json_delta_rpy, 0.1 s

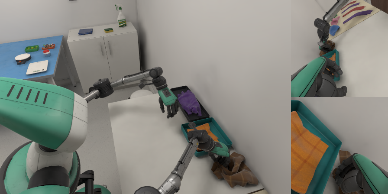R 774 -71 15, 4 -14 -99, 100 -3 4, 0, tips 16 44 121, 21 57 124, 4 58 124, -13 57 122, -28 59 109. L 615 193 119, 0 0 -100, -33 94 0, 32, tips 15 -23 124, 21 -70 125, 4 -70 125, -13 -71 122, -28 -73 110. Base. Camera 374 -477 802, 16 76 -63, 97 -24 -5

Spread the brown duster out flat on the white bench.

{"right": {"grip": 0.01, "thumb": {"thumb_x": 0.9, "thumb_y": 1.6, "thumb_z": 0.2}, "index": {"index_x": 0.1, "index_y": -1.6, "index_z": -0.1}, "middle": {"middle_x": 0.0, "middle_y": -1.1, "middle_z": 0.1}, "ring": {"ring_x": 0.0, "ring_y": -1.4, "ring_z": 0.0}, "little": {"little_x": 0.0, "little_y": -1.2, "little_z": 0.0}}}
